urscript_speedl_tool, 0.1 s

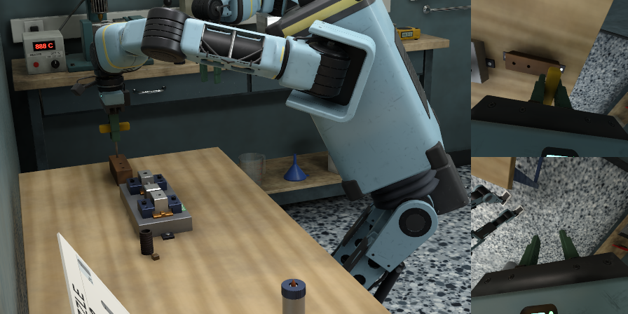R -89 422 1993, 0 100 1, -79 0 61, 39. L -326 488 1649, 0 100 0, -32 0 95, 18. Base. Camera 587, -1 32 95, 100 4 0

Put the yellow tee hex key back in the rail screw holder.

speedl(in_tool([0.000, 0.000, 0.000, 0.00, 0.00, 0.00]), a=5) # right
rq_move(165) # right
speedl(in_tool([-0.001, 0.000, 0.003, 0.00, 0.00, 0.00]), a=5) # left
rq_move(189) # left
set_base([0.000, 0.000, 0.00])
